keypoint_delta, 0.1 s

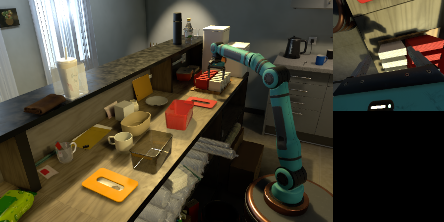R 368 633 1929, 0 100 0, -89 0 46, 102. Base. Camera 774, -1 43 90, 100 2 0

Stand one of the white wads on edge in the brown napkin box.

R500500500 B500482501
